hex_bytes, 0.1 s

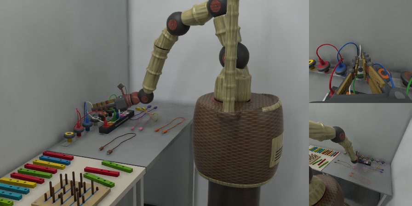R -308 635 2091, -95 29 16, 16 -1 99, 11. Base. Camera 734, 0 28 96, 100 0 0

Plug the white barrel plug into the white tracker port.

7DE7FB80B800800800FFF800800800
